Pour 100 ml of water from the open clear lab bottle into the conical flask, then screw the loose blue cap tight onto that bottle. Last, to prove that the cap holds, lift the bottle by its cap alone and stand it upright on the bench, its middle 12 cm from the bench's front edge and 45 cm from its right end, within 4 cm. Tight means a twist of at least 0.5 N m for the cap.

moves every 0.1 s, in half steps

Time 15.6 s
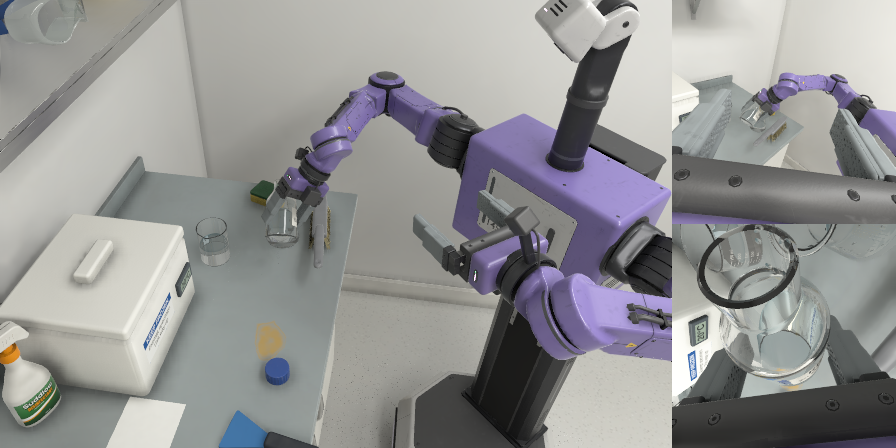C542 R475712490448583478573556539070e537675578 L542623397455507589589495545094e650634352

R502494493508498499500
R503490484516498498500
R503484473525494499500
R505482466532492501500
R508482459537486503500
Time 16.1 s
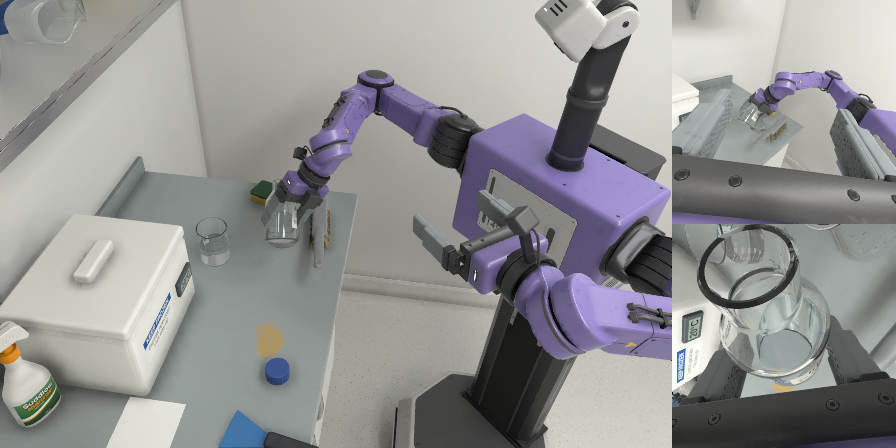C542 R475710487449585486572551547070e530672574 L542623397455507589589495545094e650634352

R510482452539482507500
R512484446536476510500
R511488445533470513500
R513492442529466515500
R514494439528462517500
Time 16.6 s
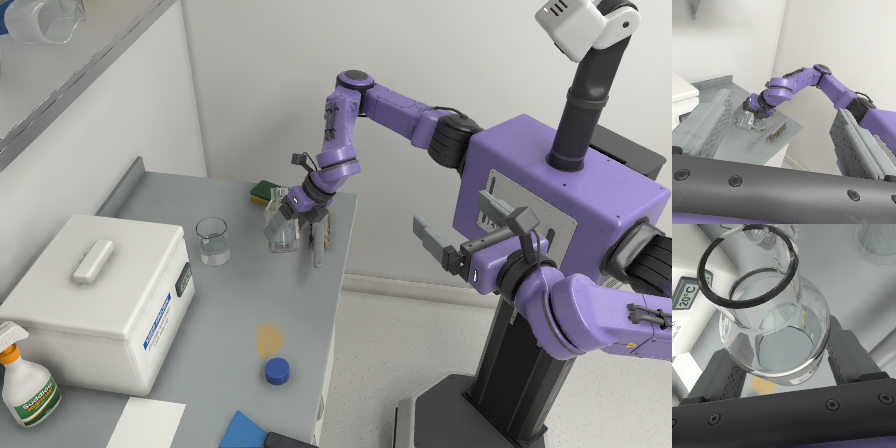C542 R476708478445584498561542568070e516667562 L542623397455507589589495545094e650634352

R516494439528462517500
R515494437528460517500
R515494437528460517500
R513494438526460518500e466488442
R513494438526460518500
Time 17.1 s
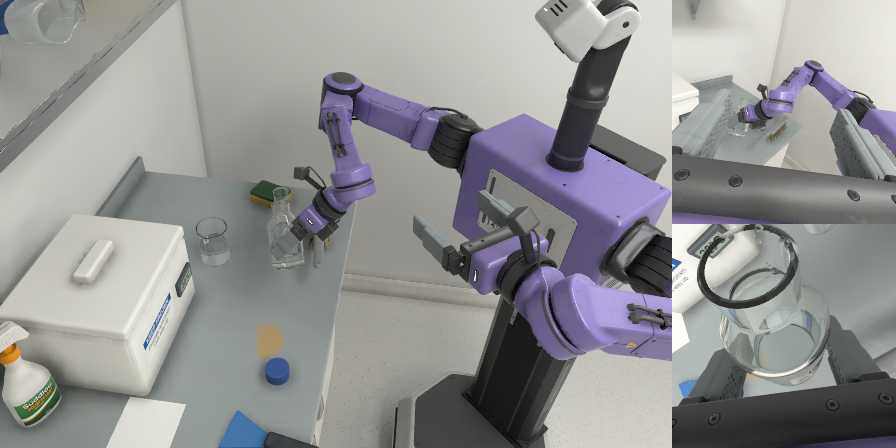C542 R479707465436577497534532589070e508663551 L542623397455507589589495545094e650634352

R516498439526460518500
R516502439526462518500
R516510441526462518500
R515522443525464516500
R512534446523466515500
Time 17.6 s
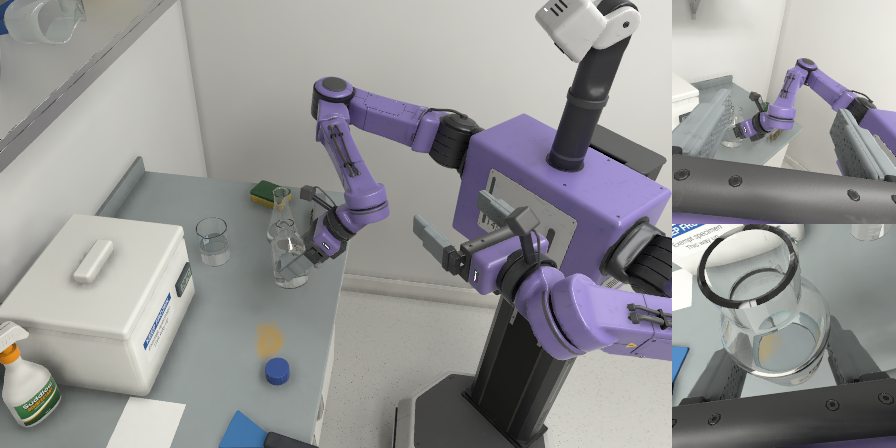C542 R481708454429571493510519598070e503661540 L543623397455507589589495545094e650634352

R511550449521470516500
R512562453520472514500
R512566457518474513500
R511566462517476511500
R510560471512480508500
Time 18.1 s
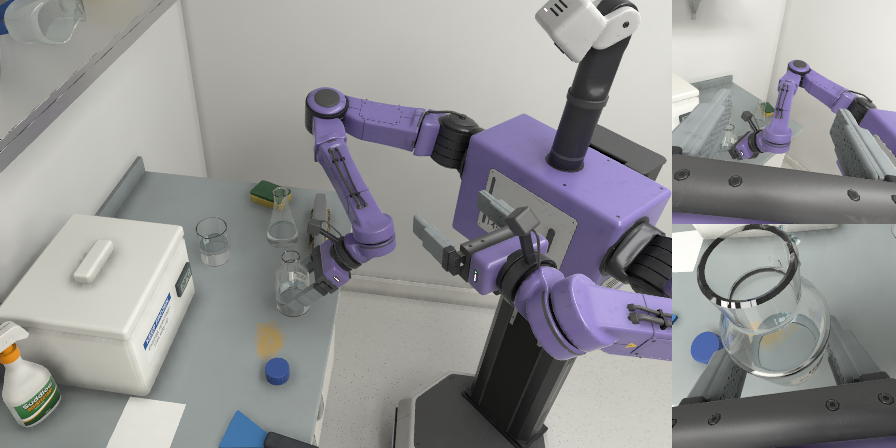C542 R483721445425565488489505599070e500662529 L542623397455507589589495545094e650634352

R508556480508486505500
R505556485506490504500
R504556488505492502500
R504550492
R502538495503496501500
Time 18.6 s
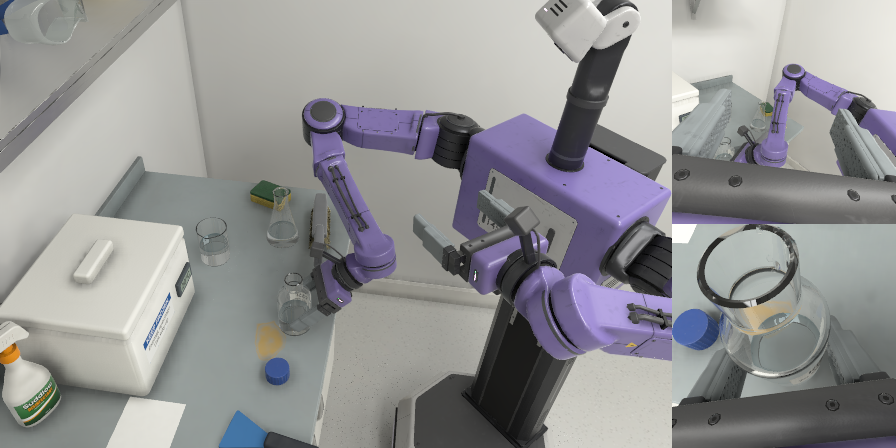C542 R484731442424564486483501598070e498666523 L542623397455507589589495545094e650634352

R504522499
hold
hold
hold
hold
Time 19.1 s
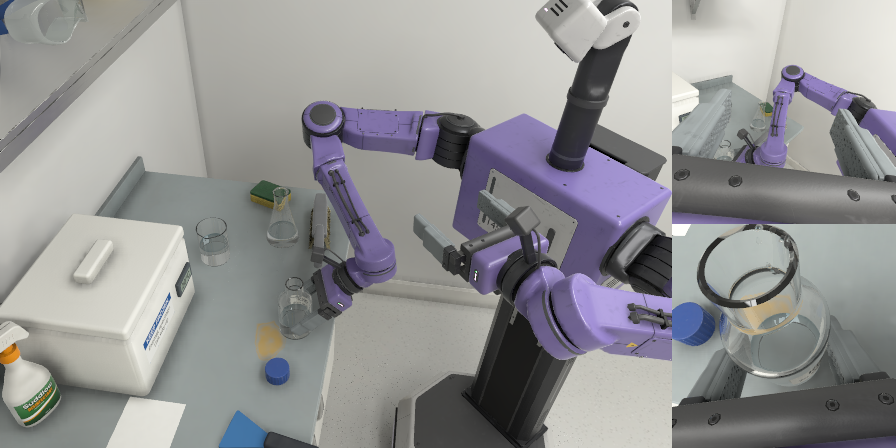C542 R484733442424564486482500598070e498667522 L543623397455507589589495545094e650634352

R500502500500500500524
hold
hold
hold
R507488502
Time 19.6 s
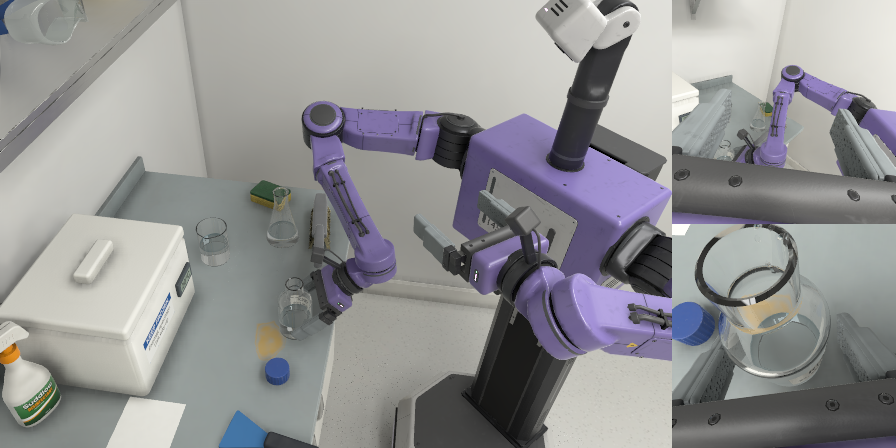C542 R484734442424563486482500598094e498668522 L543623397455507589589495545094e650634352

R521468505
R536440506501498497500e502478512 L498512505499498498500
R550414507502496495500e503464520 L490536514497492497500
R554394508504490488500 L481568524494486496500
R553380506506484481500 L472600534489478493500
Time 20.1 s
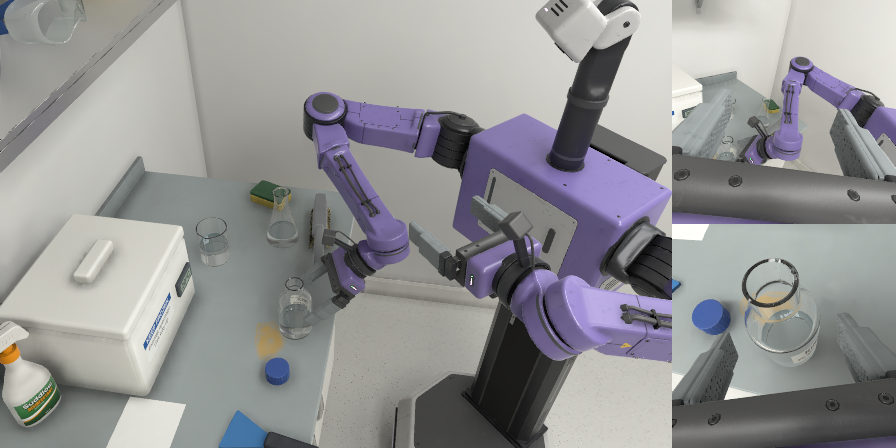C542 R491721443427566484479500598094e499663525 L541629399451509587587495549094e651634352

R544380497509476473500 L464622541488474492500
R527390481515466467500 L462636546486472490500
R505412462521456460500 L460642547486470490500
R485436442526446454500 L458646548486470490500
R468464425530438448500 L457648546485468488500
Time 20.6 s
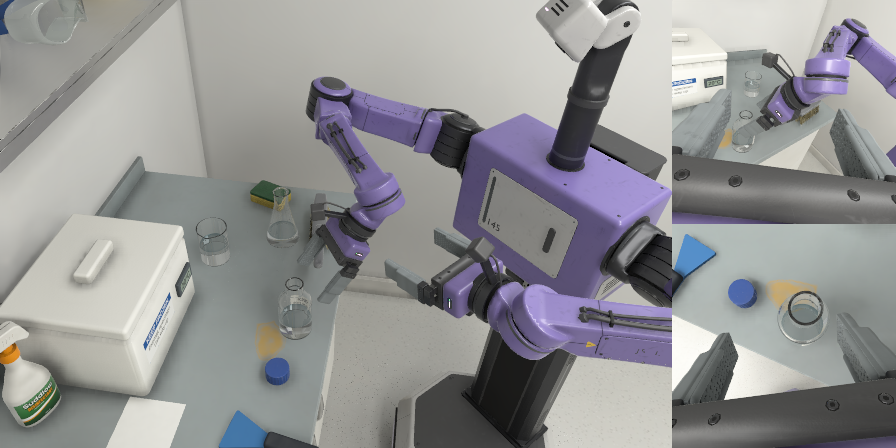C542 R494703437449583479455495589094e501656531 L533654408437519576576495565094e650635351

R457486412534430447500 L459648545485468488500
R449510410536424448481 L459648545485468488500
R446534411536420454500 L462648546483468489500
R448558417537420461500 L462646546485470488500
R451578424536422470500 L464644546485470488500
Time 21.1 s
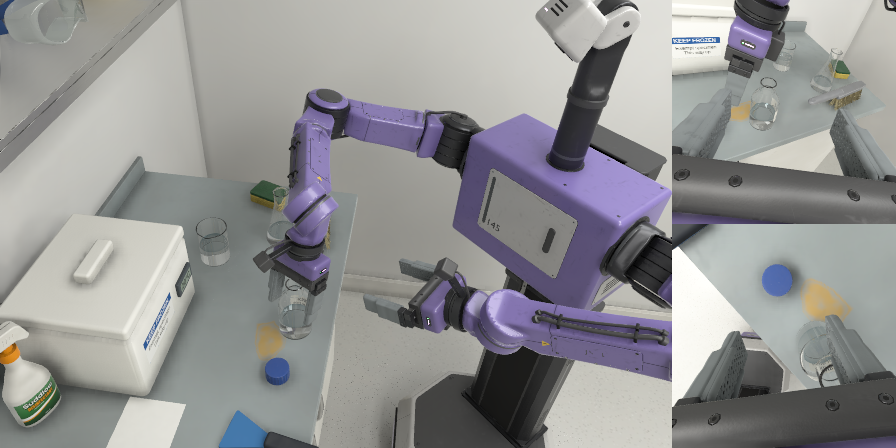C542 R485707421487598486417497556075e499655515 L526682416425530559561497579094e640639349

R455586436532428477500 L467634542486472490500
R462584448528436483500 L471616536488474492500e421578489
R472568464519450489500 L478586527492480495500e438560495
R483544478 L488550519e460538500
L495524510
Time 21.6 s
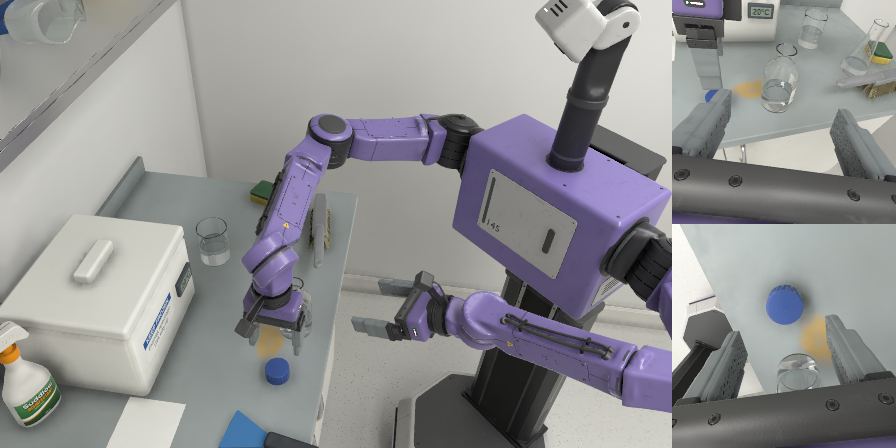C542 R479720412501600499403501523075e501659494 L521700422420537546550500587094e627652347

R497508499503494501500
L501502502
hold
hold
hold
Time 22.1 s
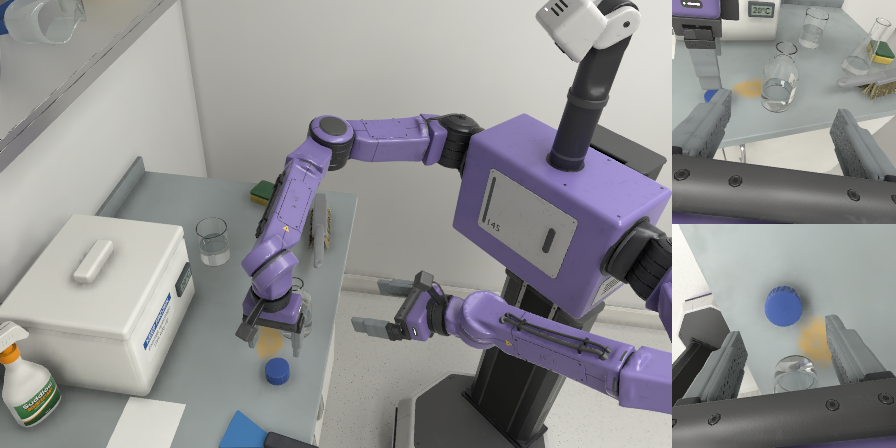C542 R478720412500600500402500522075e502659493 L521701422419537546549500587094e626653347

R500522500500492500500
R500544500500484500500
R500572500500476500500
R500588500500472500500
R500590500500476500500
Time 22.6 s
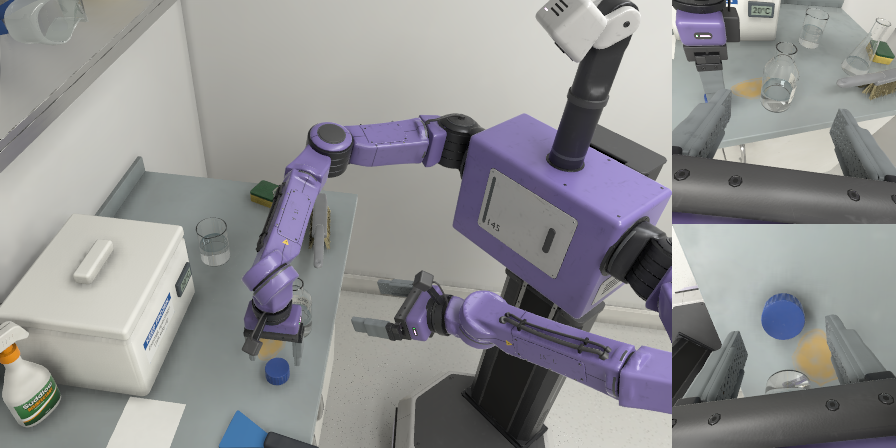C542 R478731412500600500401500510075e501663492 L521701422419537546549500587094e626653347

R501582502500484500500
R503564501
R503548501
R500530500
hold
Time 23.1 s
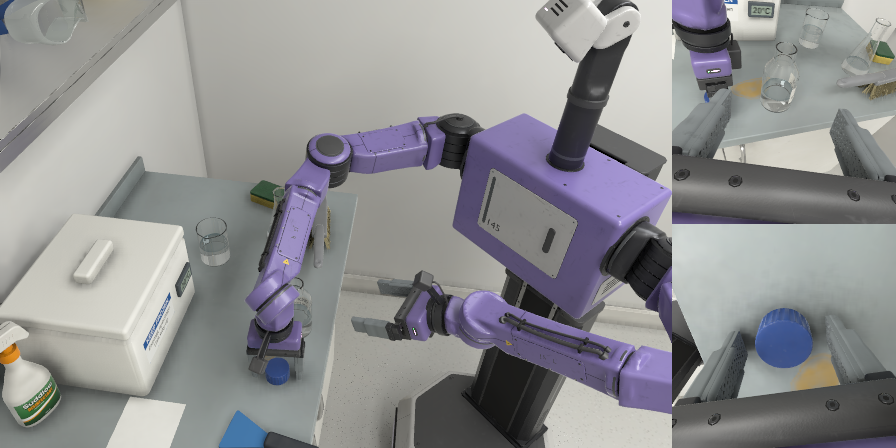C542 R479741412500600500400500505075e501669491 L521701423419537546549500587094e626653347

hold
R500502500500500500460
R500500500500500500460
R500500500500500500460
R500498500500500500460
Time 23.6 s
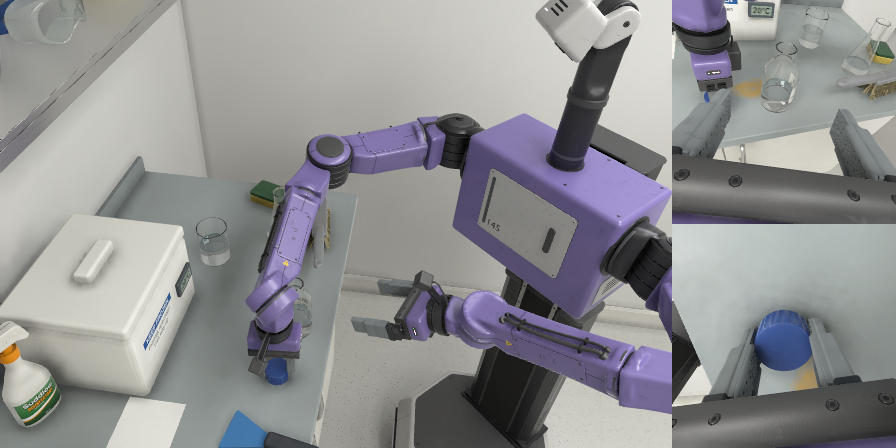C542 R478742412500600500400500505046e501669491 L521701423419537546549500587094e626653347

R500498500500500500490
R500498500500500500490
R501500502500500500490
hold
hold
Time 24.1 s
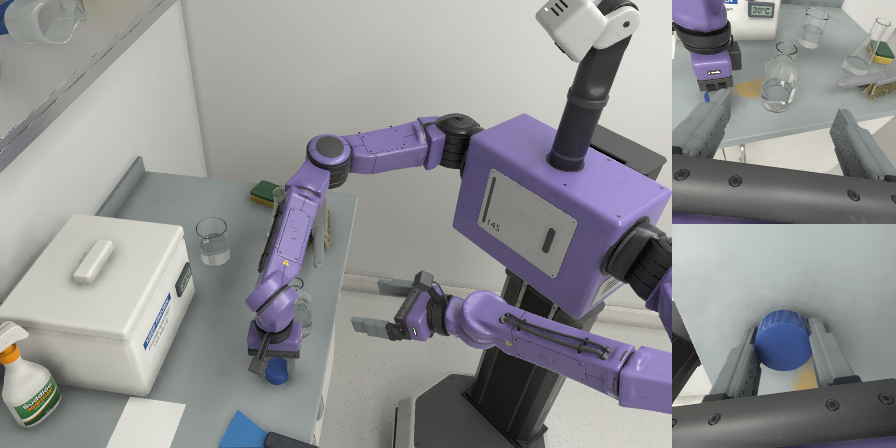C542 R479742413500600500400500505046e501669491 L521701422419537546549500587094e626653347

R500500500
hold
hold
hold
R500476500500498500500e498496507
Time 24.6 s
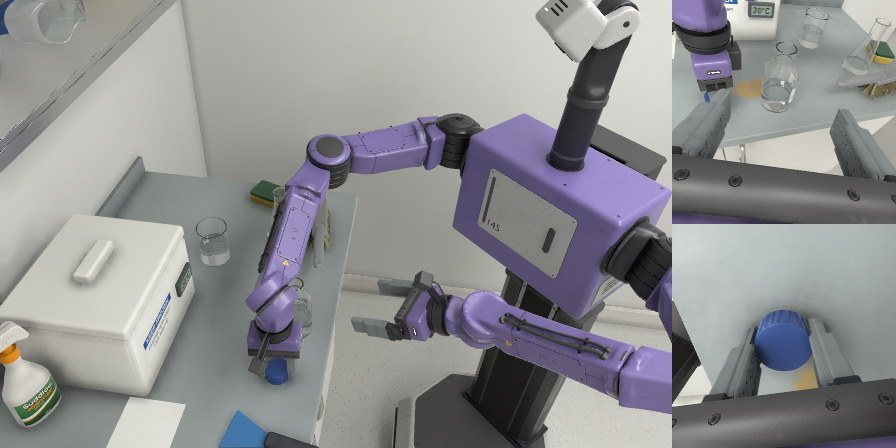C542 R479742412500600500400500505046e501669491 L521701422419537546549500587094e626653347

R501450502500496500500
R501420502500488500500
R502400506500478500500 L496502501
R503388509500462500500 L485516510
R503382514500446500500 L466536519
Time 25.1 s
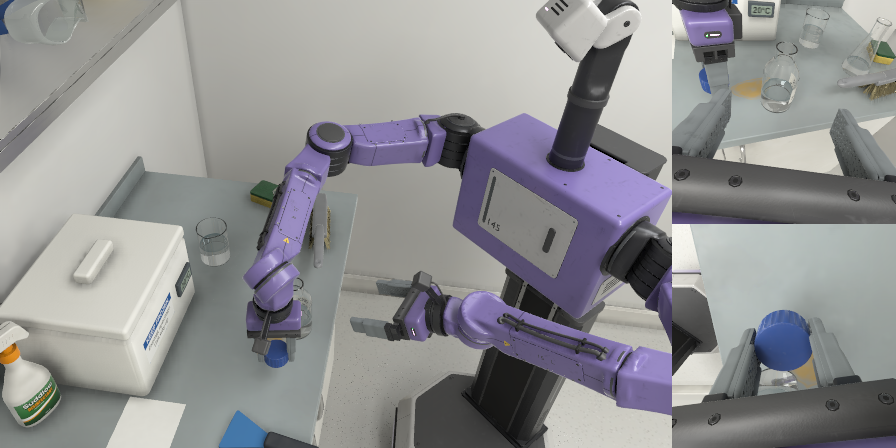C542 R479726413500600500400500493046e501663494 L520702423419537546549500587094e625653347

R504382516500428500500 L443560532
R503386518500416500500 L425578540
R504392522502408499500 L416592548
R504402528502404499500 L411596552
R506416534502402499500 L409596553
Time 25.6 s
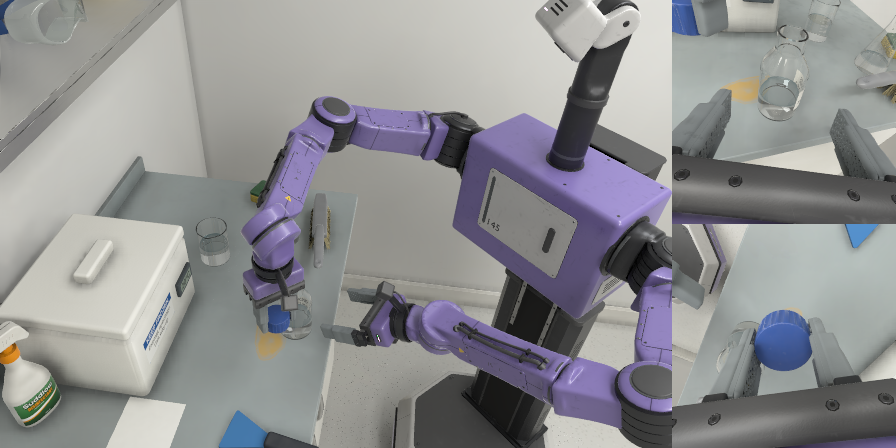C542 R479707417500600500416500446046e502651498 L507715430420538546550500587094e610666351

R508432538502402499500 L409590553
R509452546500402500500 L413580552
R508468550500402500500 L418570550
R510480556500402500500 L425556545
R511486558502400499500 L434544540
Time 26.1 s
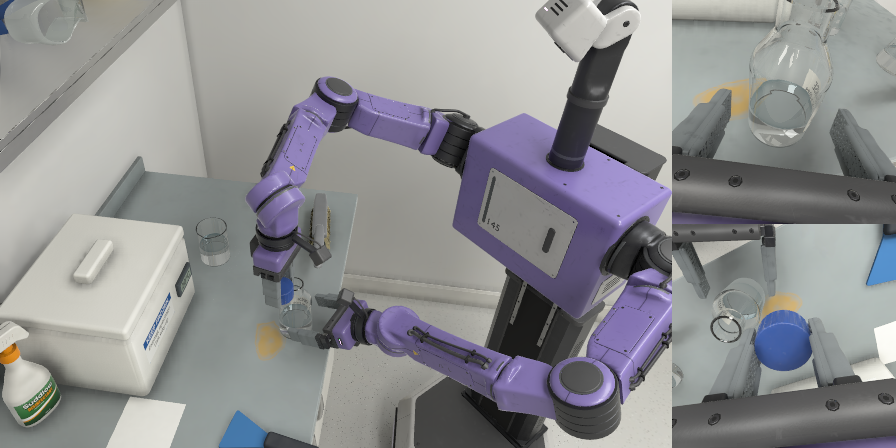C542 R481697426499600499471499404046e502645506 L489731440420537546549500587094e595681363

R511490558502402499500 L447530530
R511492558502402499500 L462520523
R510492556500406500500 L477510513
R509492552502412499500
R509492546502424499500
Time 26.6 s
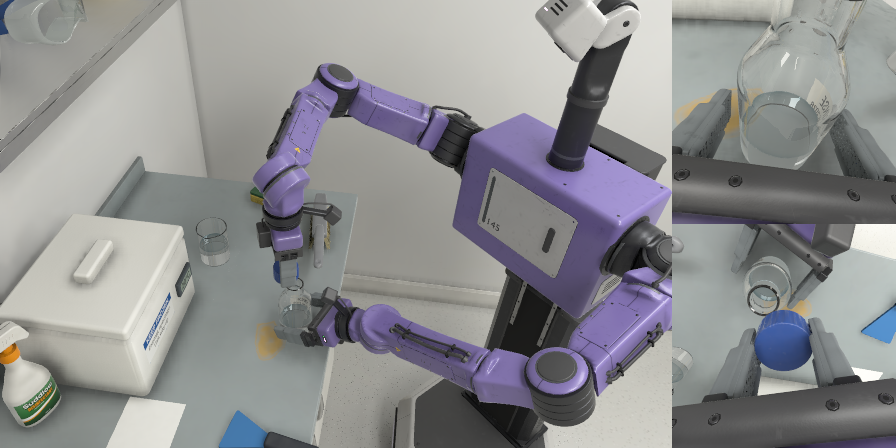C542 R483696437500600500532500405046e503643517 L483734444419537546549500587094e589685370

R508494538502436499500 L498500501500500500460
R505496526500456500500 L499500498500500500460
R503498514 L499500498500500500460
L500500500500500500490
L500500500500500500490
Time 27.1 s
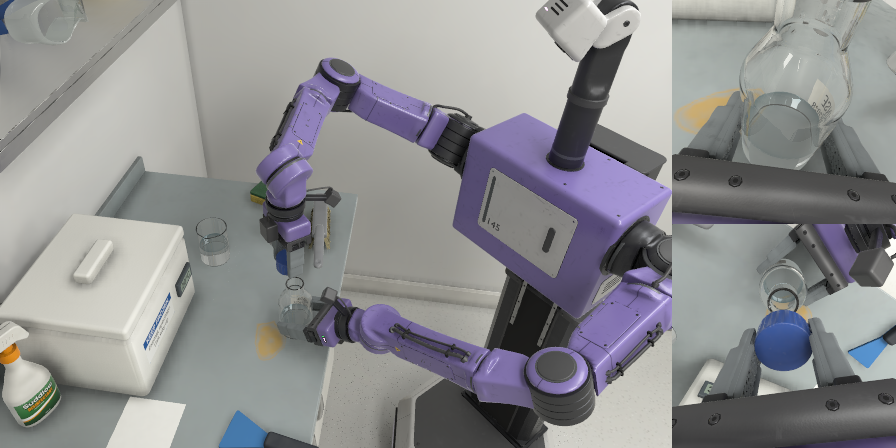C542 R483695441500600500553500415046e504642522 L483734444419537546549500587070e589685370

L500500500500500500490
hold
hold
hold
hold
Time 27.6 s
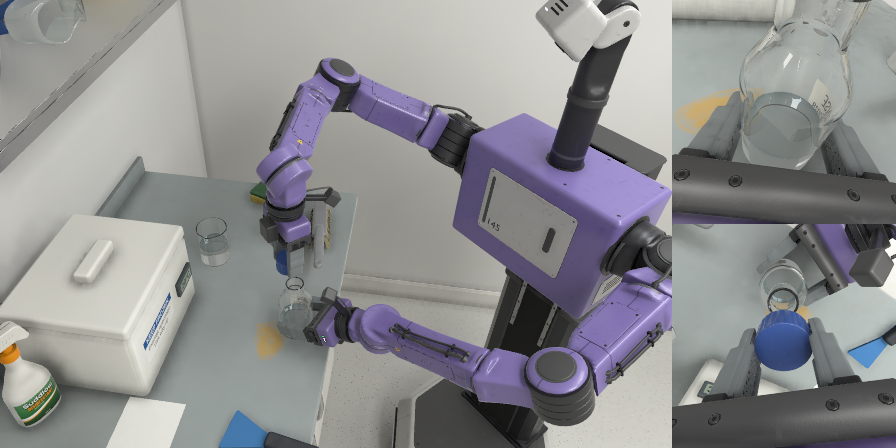C542 R483695441500600500553500415046e504642522 L483734444419537546549500587070e589685370

R505518502e495514504
R510536505e493524509
R515552507
R515558507
R512554504
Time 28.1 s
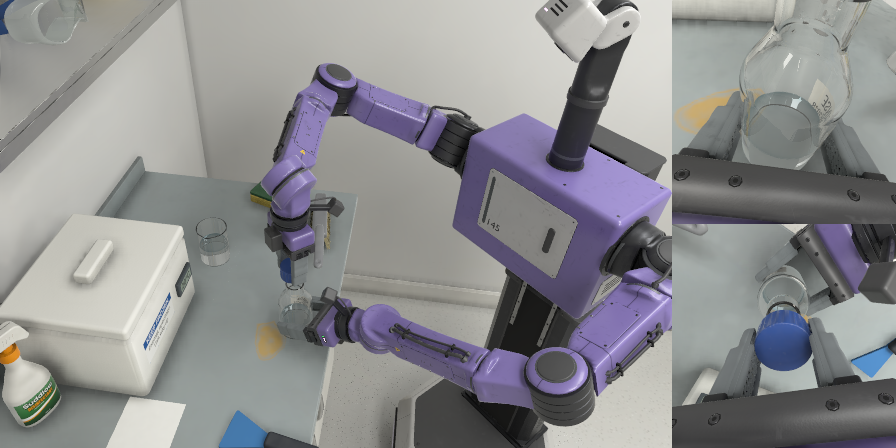C542 R485702442500600500553500415046e503646524 L483734444419537546549500587070e589685370

R507544502
R503528501
hold
hold
R500502500
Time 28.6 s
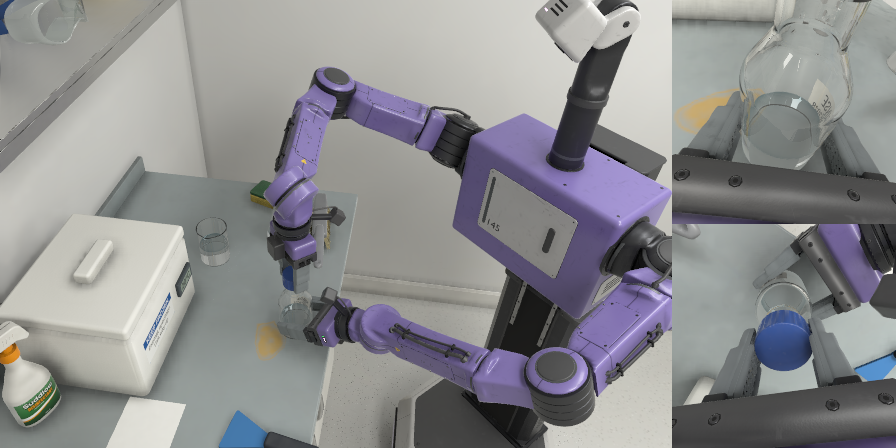C542 R486707442500600500553500415046e502648524 L483734444419537546549500587070e589685370

hold
hold
R500502500
R500504500500502500500
R500506500500512500500
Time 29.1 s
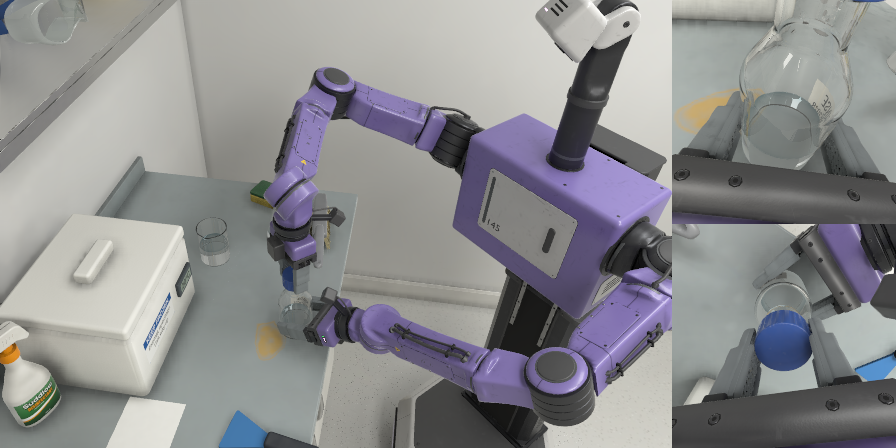C542 R486708442500600500553500415046e502648524 L483734444419537546549500587070e589685370

R500506500500524500500
R500504500500534500500
R501502502500540500500
R501500502500542500500
R499500503500542500500
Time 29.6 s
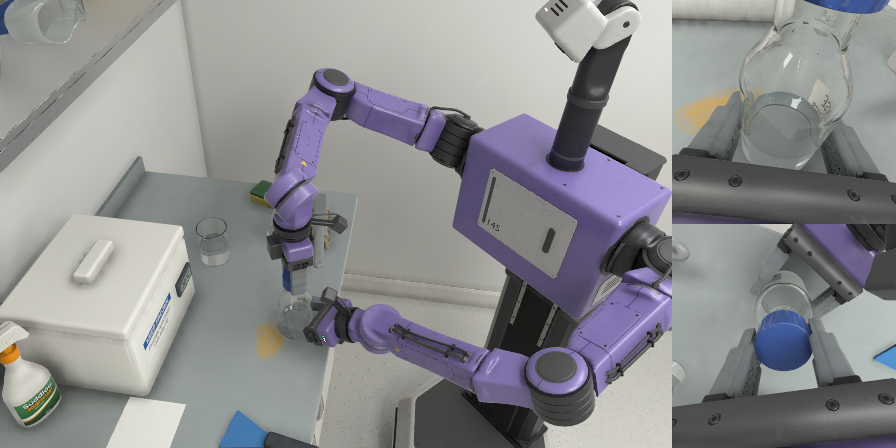C542 R486708442500600500533500405046e502649524 L483734444419537546549500587070e589685370

R498500501500542500500
R497500499500542500500
R499500496500542500500
R500500496500540500500
R501500497500540500500
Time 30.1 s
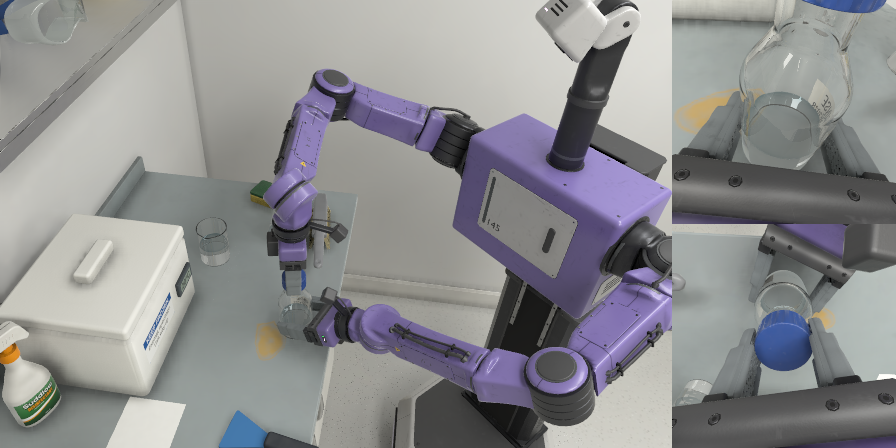C542 R486708442500600500506500400046e501649524 L483734444419537546549500587070e589685370

R502500499500542500500
R502502499500542500500
R501506502500540500500
R500506500500530500500
hold
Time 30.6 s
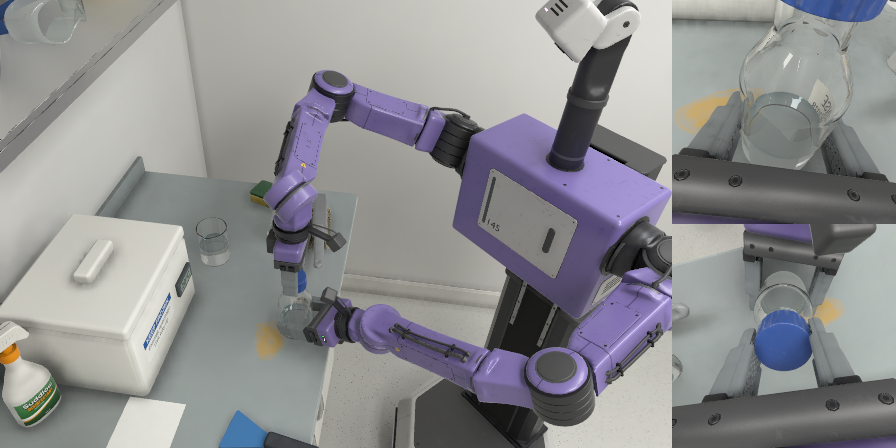C542 R486709442500600500481500402046e501650524 L483734444419537546549500587070e589685370

R500502500
hold
hold
hold
R500506500
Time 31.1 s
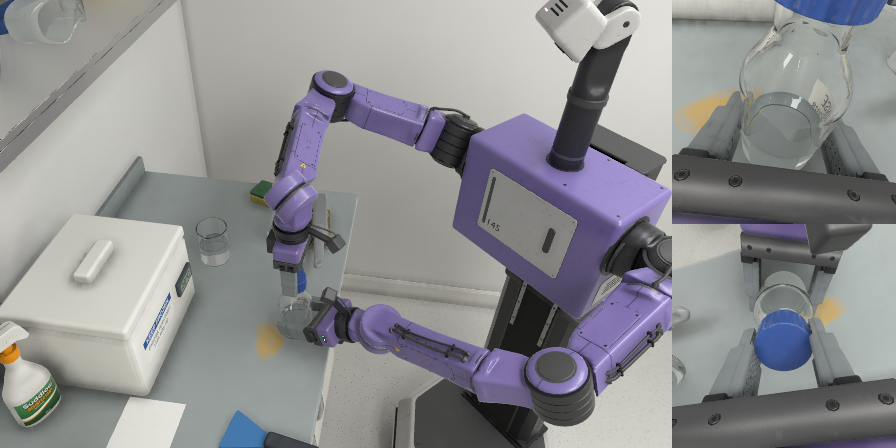C542 R486709442500600500479500402046e501650524 L483734444419537546549500587070e589685370

R500512500
R500518500
R500520500500508500500
R500516500500546500500
R500510500500590500500
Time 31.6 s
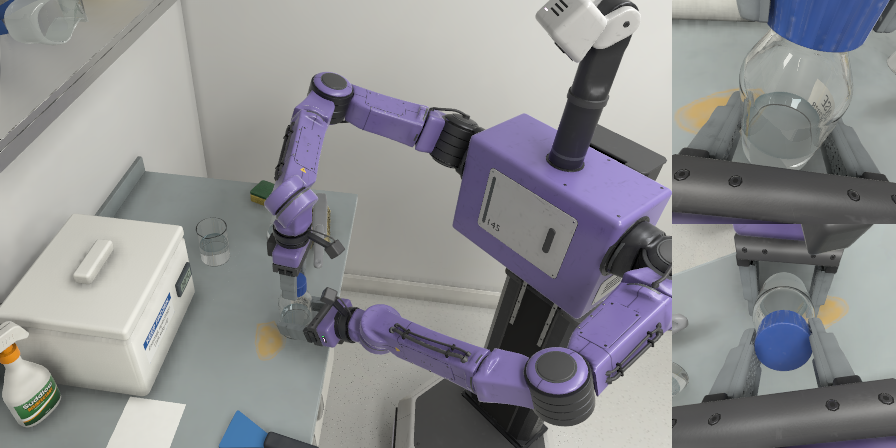C542 R486712442500600500470500405046e501651524 L483734444419537546549500587070e589685370

R500506500500628500500e496520506
R500506500500648500500
R500504500498658501500
R500504500498660501500
R500504500498660501500
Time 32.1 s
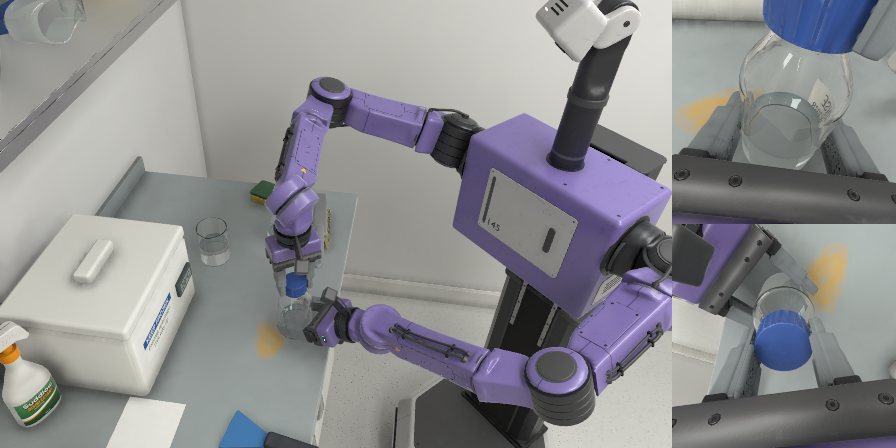C542 R486712442500600500405500469046e500654525 L483734444419537546549500587070e589685370

R500504500500660500500
R499504498500660500500
R499504498500662500500
R499504498500662500500e496522501
R499504498500662500500
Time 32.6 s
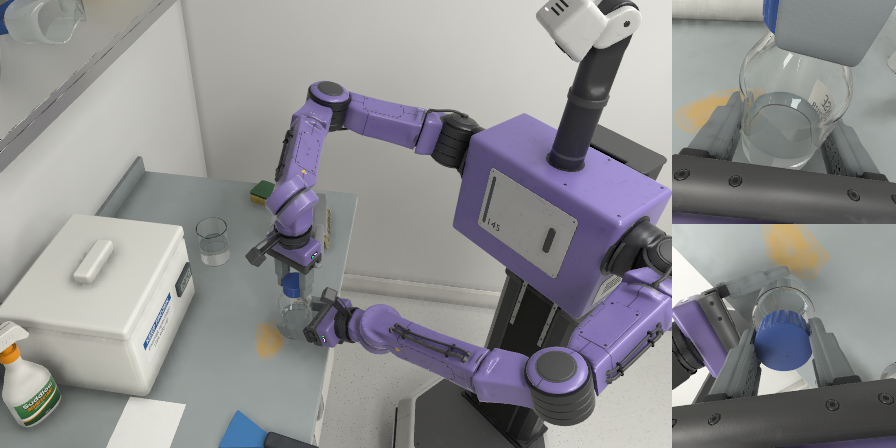C542 R486712442500600500425500566046e500656525 L483734444419537546549500587070e589685370

R499502498500660500500
R499502498500660500500
R499502498500660500500
R497502499500660500500
R497502499500660500500e497522497
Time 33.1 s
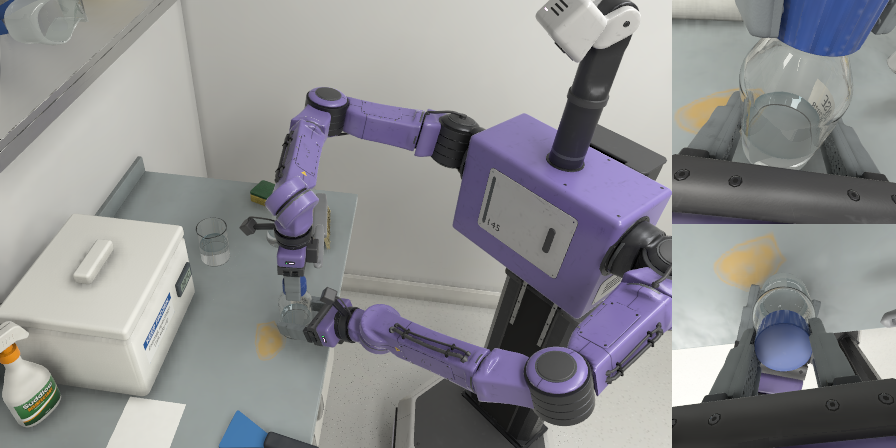C542 R486712442500600500518500598046e499660525 L483734444419538546549500587070e589685370

R497502499500662500500
R497502499500662500500
R497502499500662500500
R498500501500660500500
R498500501500660500500e498528501
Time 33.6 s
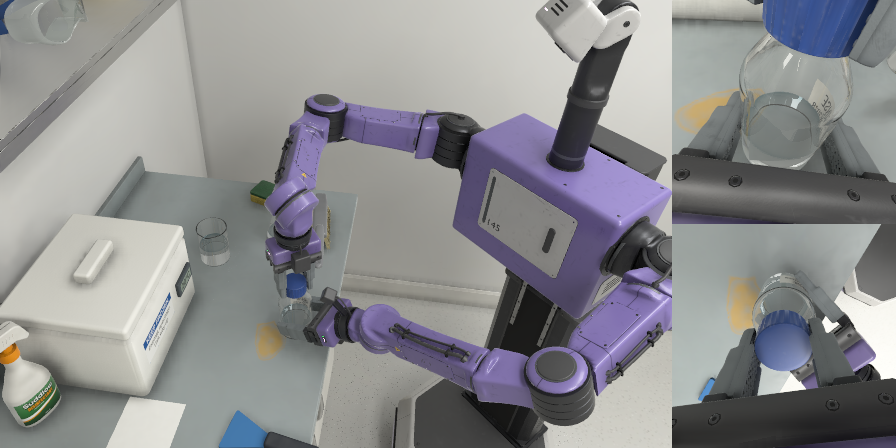C542 R486712442500600500594500534046e499663525 L483734444419538546549500587070e589684370

R498500501500660500500
R498500501500652500500
R498500501500614500500
R498500501500570500500
hold
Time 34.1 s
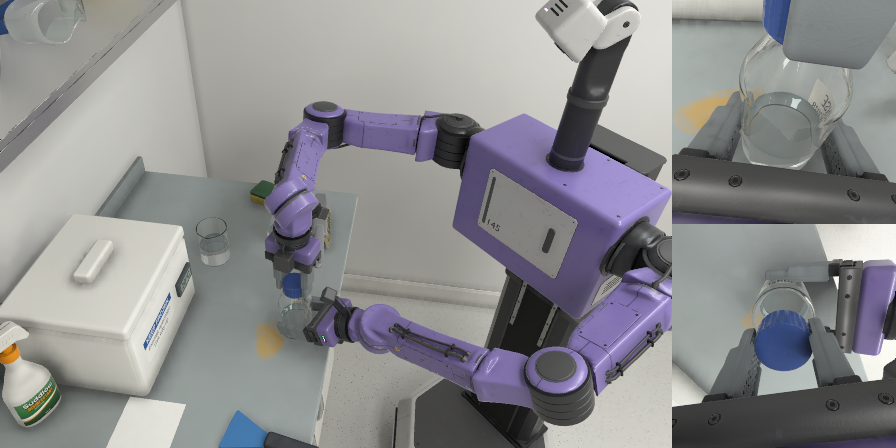C542 R486713442500600500590500457046e499668524 L483734444419538546549500587070e589684370

hold
hold
hold
R500500500500500500520
hold
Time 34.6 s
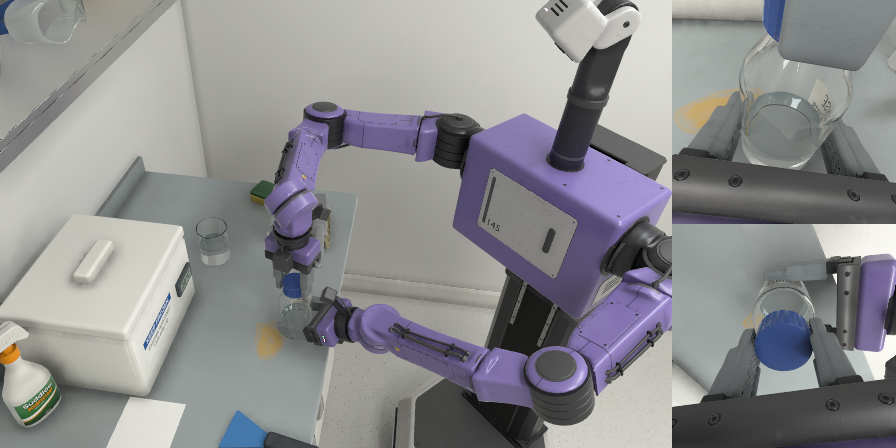C542 R486713442500600500589500454047e499668524 L483734444420538546549500587070e589684370

hold
hold
R502500499500492500500
R502500499500460500500
R500500500500420500500
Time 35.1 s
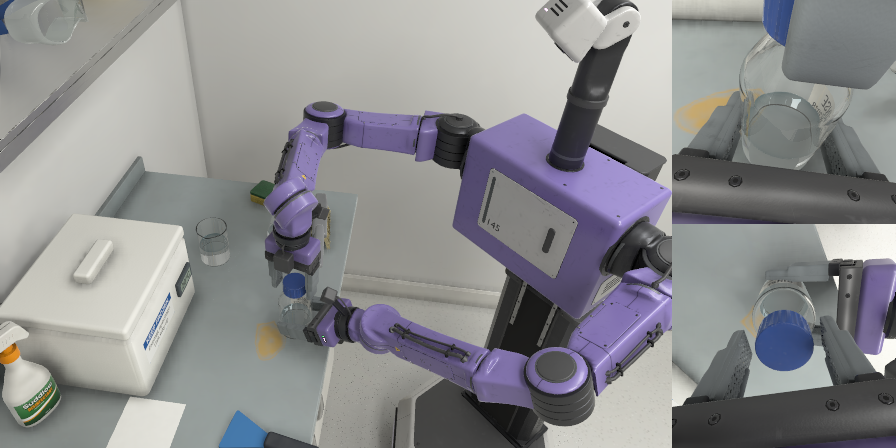C542 R486713442500600500591500458066e499668524 L483734444419537546549500587070e589685370

R500498500500386500500
R500500500500370500500
R500500500500364500500
R500500500500362500500
R500500500500360500500
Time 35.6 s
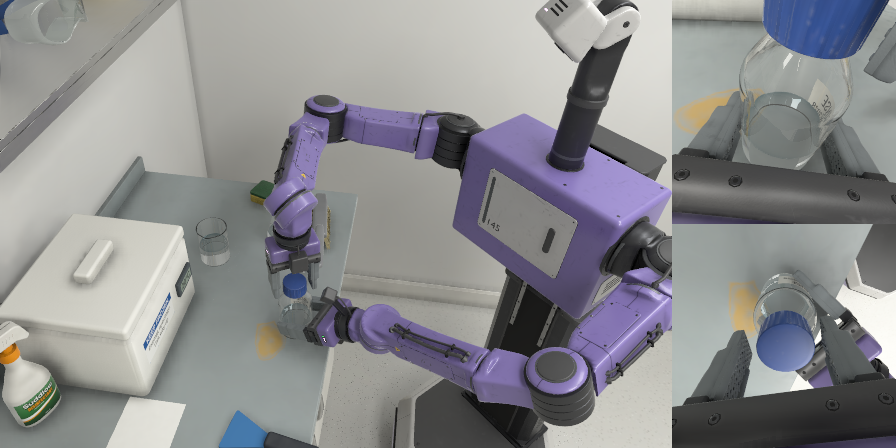C542 R486713442500600500590500544066e499664525 L483734444419537546549500587070e589685370

R500500500500360500500
R500500500500360500500
R500500500498362501500
R500500500500362500500e501492504
R500500500498360501500
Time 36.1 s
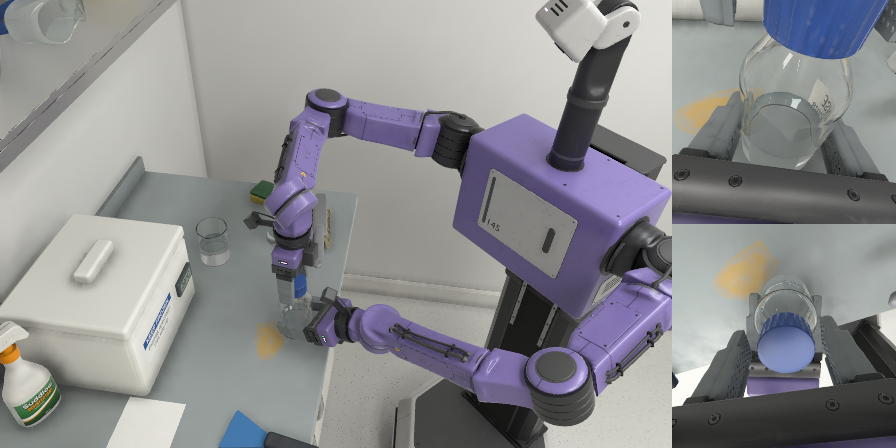C542 R486713442500600500521500598066e499660525 L483734444419537546549500587070e589685370

R501500502500360500500
R500500500500360500500
R500500500500360500500
R500500500500368500500
R500500500500402500500
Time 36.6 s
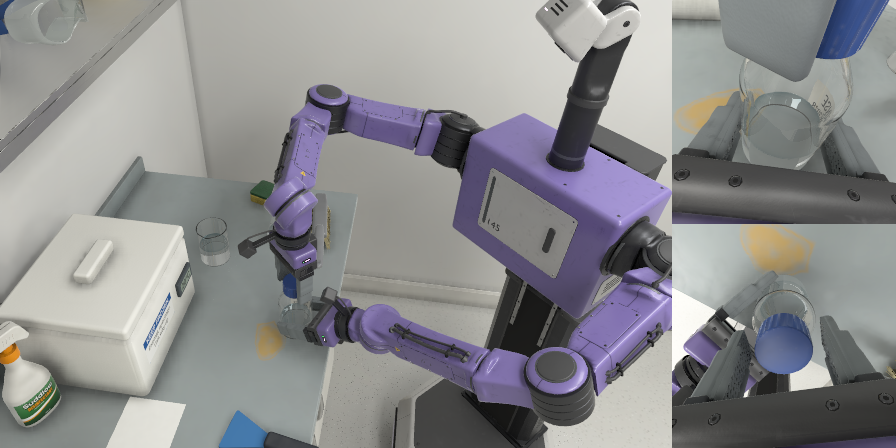C542 R486713442500600500436500577066e499658525 L483734444419537546549500587070e589685370

R500498500500440500460
R500500500500474500460
R500500500500492500460
R500500500500498500490
R500500500500506500490
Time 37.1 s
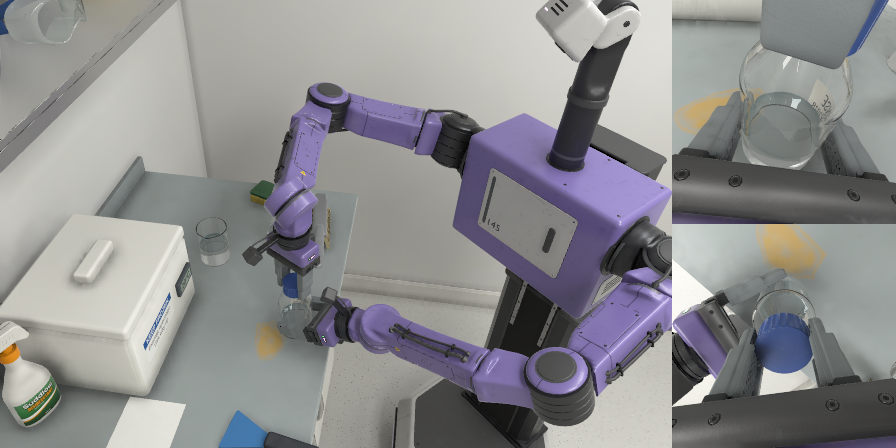C542 R486713442500600500424500565046e500657525 L483734444419537546549500587070e589685370

R500500500500540500490
R500500500500580500500
R500500500500612500500
R500500500500628500500
R500500500500634500500
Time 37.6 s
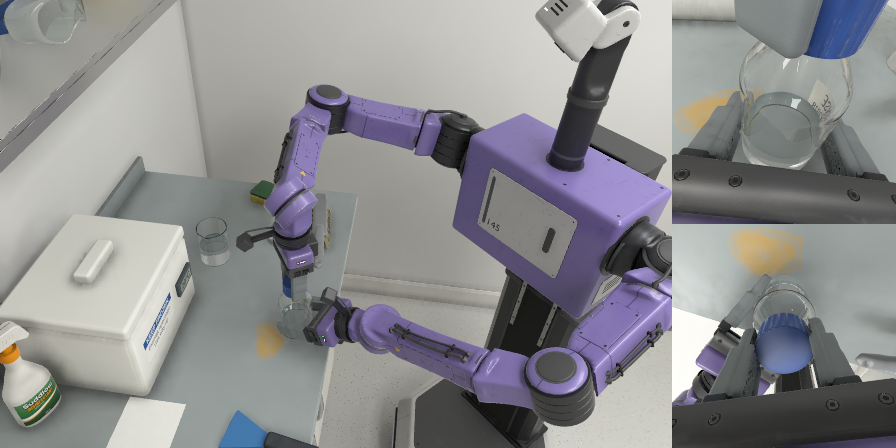C542 R486713442500600500469500595046e499658525 L483734444419537546549500587070e589685370

R500500500500636500500e497520499
R500498500500638500500
R500498500500638500500
R500498500500638500500
R500498500501638502500
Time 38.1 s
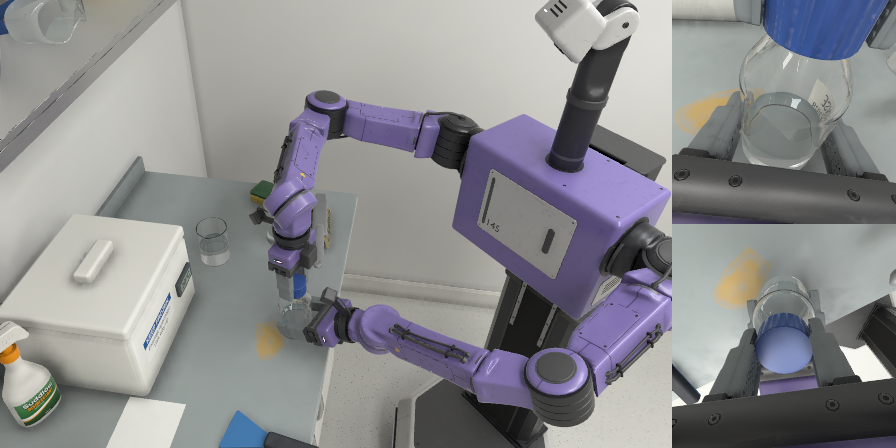C542 R486713442501600500555500584046e499661525 L483734444419537546549500587070e589685370

R500498500501638502500
R500498500501638502500
R499498498501638502500e498522501
R499498498500632500500
R499498498501598502500
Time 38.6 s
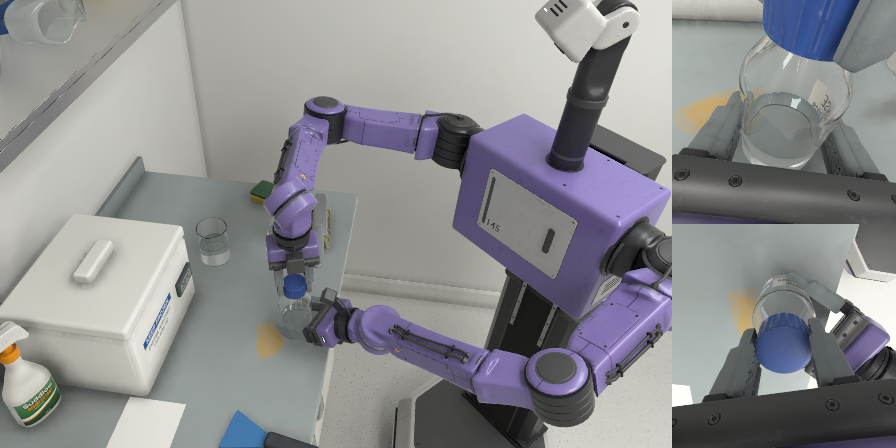C542 R486713442501600500598499519046e499665525 L483734444419537546550499587070e589685370

R499498498499560503500
hold
hold
hold
hold
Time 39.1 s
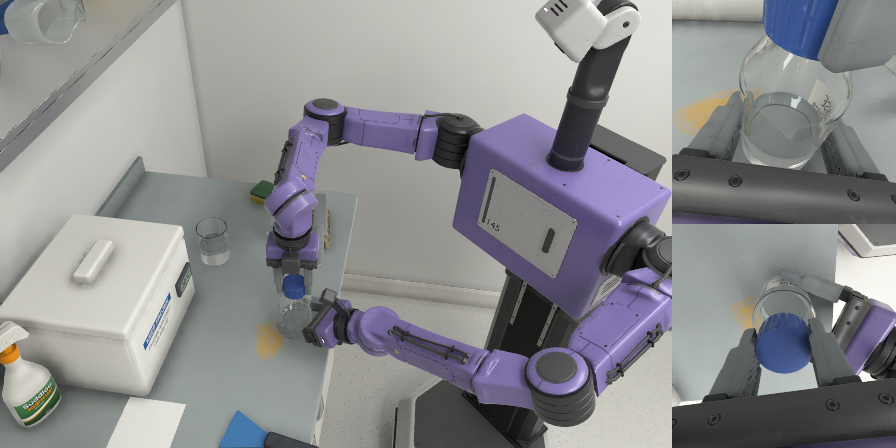C542 R486713442501600500600499495046e499666525 L483734444420537548551499586070e589685370

L500500500498494501524
hold
hold
hold
R503496501 L506498498
